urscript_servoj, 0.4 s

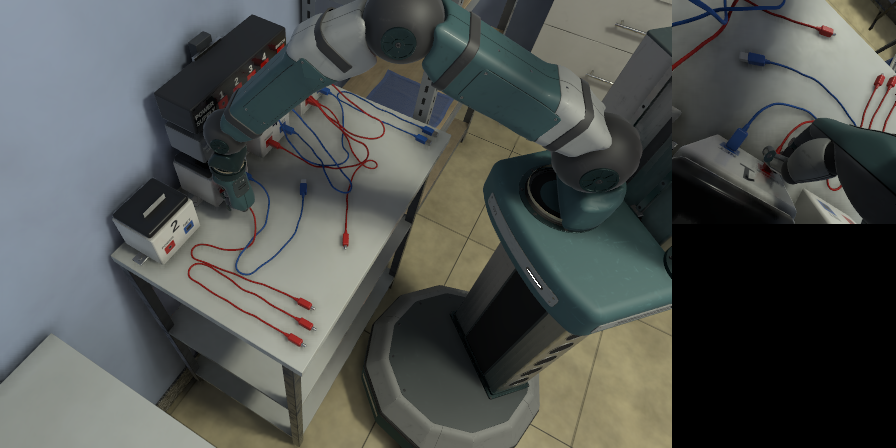R joints 28 57 83 33 -152, 587 -313 36, 42 -54 -73, -38 62 -68, 0, tips 44 54 114, 20 47 122, 5 40 64. Torso joints 714. Base. Camera 575 334 841, -20 -53 -82, -96 29 5
servoj([0.4892, 0.9940, 1.4455, 0.5811, -2.6609])
rq_move(255)
set_thumb([0.044, 0.054, 0.114])
set_index([0.020, 0.047, 0.122])
set_middle([0.005, 0.040, 0.064])
set_torso([0.714])
set_base([0.000, 0.000, 0.0000])

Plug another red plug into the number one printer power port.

servoj([0.4880, 0.9852, 1.4628, 0.5641, -2.6640])
set_thumb([0.026, 0.054, 0.117])
set_index([0.020, 0.042, 0.119])
set_base([0.000, 0.000, -0.0002])
